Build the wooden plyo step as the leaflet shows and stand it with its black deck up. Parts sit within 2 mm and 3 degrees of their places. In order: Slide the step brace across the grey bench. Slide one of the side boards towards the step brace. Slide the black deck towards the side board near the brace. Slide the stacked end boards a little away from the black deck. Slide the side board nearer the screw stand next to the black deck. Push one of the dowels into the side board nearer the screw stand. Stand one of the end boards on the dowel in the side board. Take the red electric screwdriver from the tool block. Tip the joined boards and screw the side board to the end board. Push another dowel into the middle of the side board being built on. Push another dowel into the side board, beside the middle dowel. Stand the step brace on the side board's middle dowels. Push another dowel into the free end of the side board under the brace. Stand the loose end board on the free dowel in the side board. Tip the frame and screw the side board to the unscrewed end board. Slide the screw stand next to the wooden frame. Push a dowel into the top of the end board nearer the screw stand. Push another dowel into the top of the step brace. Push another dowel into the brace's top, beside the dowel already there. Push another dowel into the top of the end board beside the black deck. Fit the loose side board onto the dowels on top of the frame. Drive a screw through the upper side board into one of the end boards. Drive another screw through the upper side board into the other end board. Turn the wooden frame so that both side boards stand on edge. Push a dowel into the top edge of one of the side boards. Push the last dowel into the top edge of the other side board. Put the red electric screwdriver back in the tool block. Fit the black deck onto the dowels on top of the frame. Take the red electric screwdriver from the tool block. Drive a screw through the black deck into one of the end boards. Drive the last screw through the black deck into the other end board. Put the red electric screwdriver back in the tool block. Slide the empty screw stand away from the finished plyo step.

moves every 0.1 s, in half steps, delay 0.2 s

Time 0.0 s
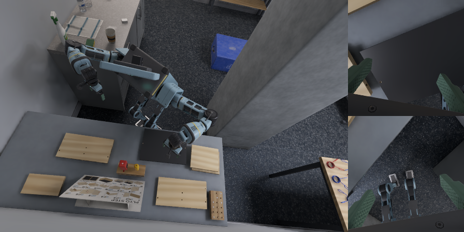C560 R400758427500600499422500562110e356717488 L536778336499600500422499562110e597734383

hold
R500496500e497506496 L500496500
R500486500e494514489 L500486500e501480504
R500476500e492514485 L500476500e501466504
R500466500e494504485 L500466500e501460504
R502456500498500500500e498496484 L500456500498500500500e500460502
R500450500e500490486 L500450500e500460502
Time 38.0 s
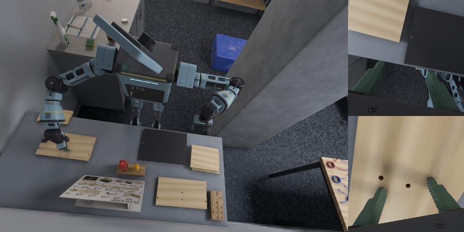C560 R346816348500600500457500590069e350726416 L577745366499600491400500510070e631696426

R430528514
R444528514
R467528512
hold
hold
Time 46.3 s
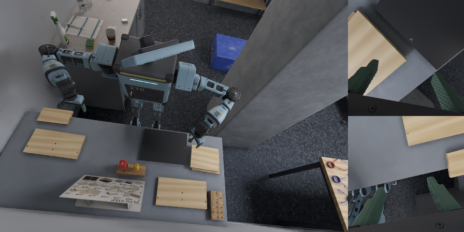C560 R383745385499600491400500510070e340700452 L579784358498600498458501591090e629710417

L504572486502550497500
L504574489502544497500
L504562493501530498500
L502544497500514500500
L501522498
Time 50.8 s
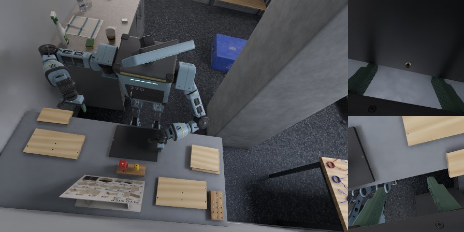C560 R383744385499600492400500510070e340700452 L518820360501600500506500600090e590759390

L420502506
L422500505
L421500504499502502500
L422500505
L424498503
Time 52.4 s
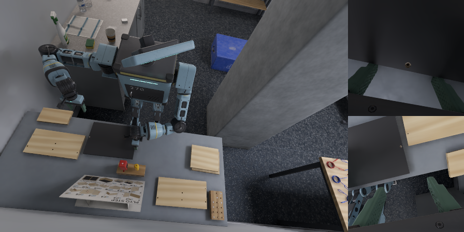C560 R383744385499600492400500510070e340700452 L474821362500600500506500600090e548767382

E423509
E392513
E371515
E362517
E365516
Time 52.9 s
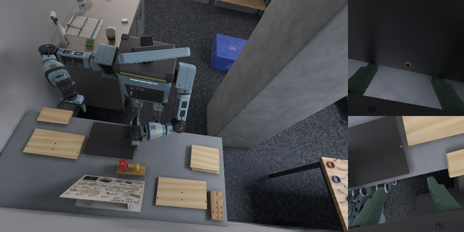C560 R383744385499600492400500510070e340700452 L474821362500600500506500600090e549767382

E383514
E412511
E447506
hold
hold
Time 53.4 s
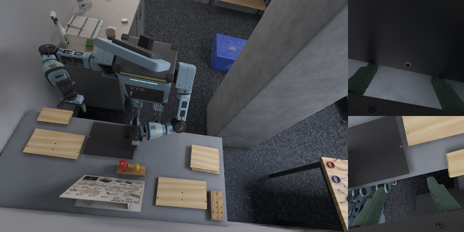C560 R383744385499600492400500510070e340700452 L474821362500600500506500600090e549767382

hold
hold
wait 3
L500498500
L500486500
L499470498
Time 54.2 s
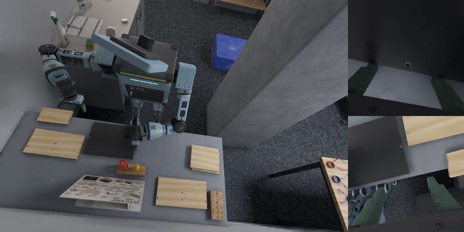C560 R383744385499600492400500510070e340700452 L474820362500600500506500600090e549767382

L499448498
L500430500
L500426500e500474472
L500436500e502464462
L500462500e503472473
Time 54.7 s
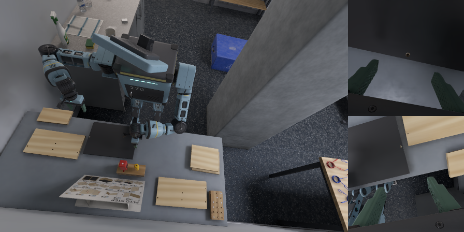C560 R383744385499600491400500510070e340700452 L474806362500600500507500600090e549763378

L500488500
hold
hold
hold
L524500494e529484486
L551500490e556478482
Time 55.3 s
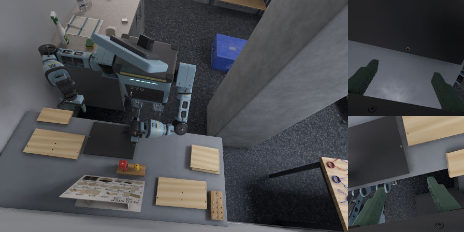C560 R383744385499600492400500510070e340700452 L474801362500600500507500600090e549759374

L574498484e572484494
L583498481
L592498480
L597500480502502499500
L598498479
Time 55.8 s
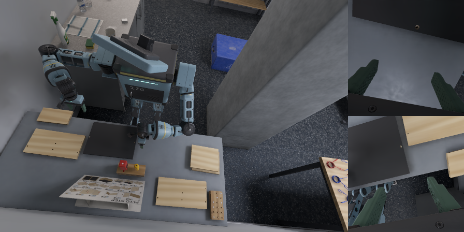C560 R383744385499600491400500510070e340701452 L491800358500600500507500600090e569755373

L600498478
L598500479500502500500
L598500479
L598498479
L598498479
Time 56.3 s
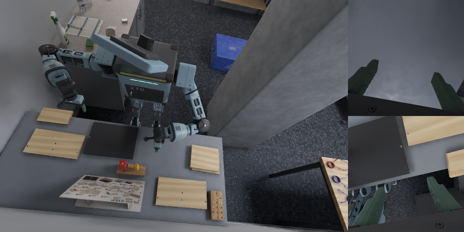C560 R383744385499600491400500510070e340701452 L518800353500600500509500600090e593748381

L598498479500502500500
L600500478
L600500478
L598498479502502499500
L598498479
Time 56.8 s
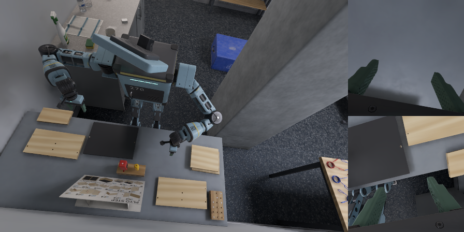C560 R383744385499600491400500510070e340701452 L543800347500600500510500600090e608739389

L597502480
L588514481
L575526483
L547536490500502500500
L517538497
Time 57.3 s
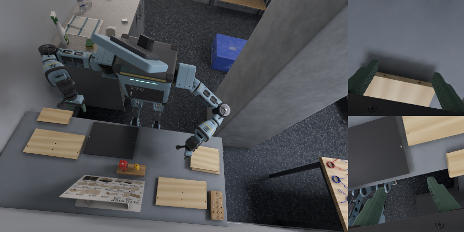C560 R383744385499600491400500510070e340701452 L570801341500600500511500599090e618730399

L503526501
hold
hold
hold
L499518498
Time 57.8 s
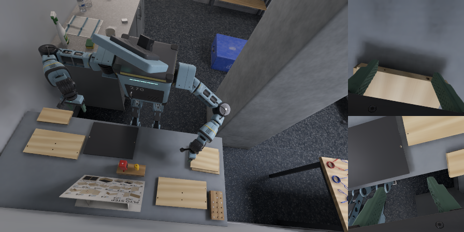C560 R383744385499600491400500510070e340701452 L576808340500600500512500599090e619731400

L499538498
L499546498
L501544497
L504536500
L509524500
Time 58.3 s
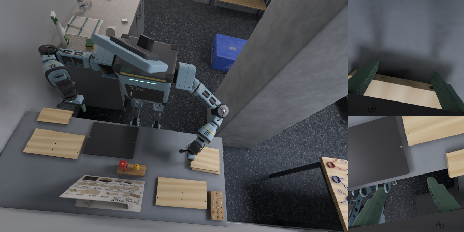C560 R383744385499600492400500510070e340701452 L576816339500600500511500599090e617734400

L520512498
L531504499
L542498497
L553500496
L555500496
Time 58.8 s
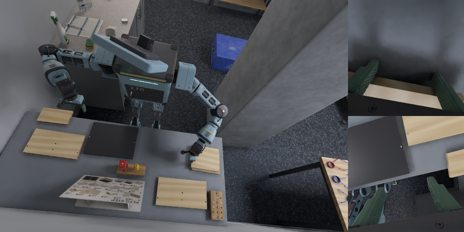C560 R382744385499600491400500510070e340701452 L582821339500600500512500599090e617735401

L558500497
L554498497
L546498497
L526500497
L512500498
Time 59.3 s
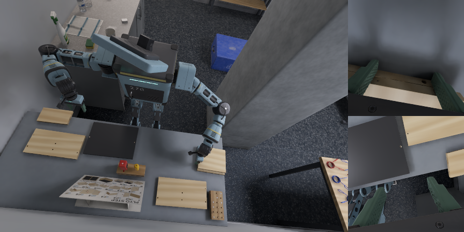C560 R383744385499600491400500510070e340701452 L595820338500600500512500599090e620732403

hold
hold
L492500502
L485498502
L487488501
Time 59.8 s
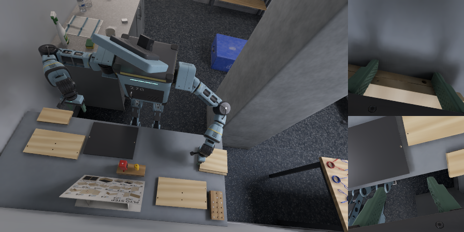C560 R383744385499600492400500510070e340701452 L596820338500600500511500599090e620732403

L495470498
L499442498
L500420500
L500416500501498502500
L498426501
